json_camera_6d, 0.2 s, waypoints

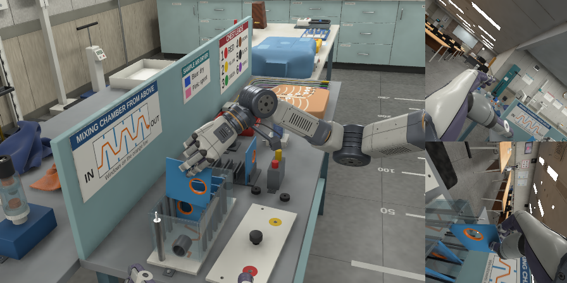R -55 61 919, -69 55 47, -32 35 -88, 0, tips 16 40 124, 26 52 126, 4 54 125, -10 38 58, -22 42 51. L -20 142 403, -25 -40 88, 94 14 32, 96, tips 15 12 123, 21 -106 124, 4 -106 125, -13 -107 122, -28 -104 102. Base. Camera 674, -4 -89 -45
{"right": {"position": [-0.055, 0.061, 0.919], "rotation": [0.644, 0.762, 0.067, -0.322, 0.349, -0.880], "gripper": 0.000, "thumb": [0.016, 0.040, 0.124], "index": [0.026, 0.052, 0.126], "middle": [0.004, 0.054, 0.125], "ring": [-0.010, 0.038, 0.058], "little": [-0.022, 0.042, 0.051]}, "left": {"position": [-0.020, 0.142, 0.403], "rotation": [0.252, -0.908, -0.335, 0.936, 0.140, 0.324], "gripper": 0.096, "thumb": [0.015, 0.012, 0.123], "index": [0.021, -0.106, 0.124], "middle": [0.004, -0.106, 0.125], "ring": [-0.013, -0.107, 0.122], "little": [-0.028, -0.104, 0.102]}, "base": [0.000, 0.000, 0.000]}

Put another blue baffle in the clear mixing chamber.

{"right": {"position": [-0.056, 0.063, 0.920], "rotation": [0.656, 0.753, 0.056, -0.323, 0.347, -0.880], "gripper": 0.000, "thumb": [0.023, 0.067, 0.111], "index": [0.020, 0.038, 0.120], "middle": [0.005, 0.041, 0.118], "ring": [-0.010, 0.039, 0.058], "little": [-0.022, 0.041, 0.052]}, "left": {"position": [-0.019, 0.142, 0.403], "rotation": [0.252, -0.908, -0.335, 0.935, 0.140, 0.325], "gripper": 0.096, "thumb": [0.015, 0.012, 0.123], "index": [0.021, -0.106, 0.124], "middle": [0.004, -0.106, 0.125], "ring": [-0.013, -0.107, 0.122], "little": [-0.028, -0.104, 0.102]}, "base": [0.000, 0.000, 0.000]}
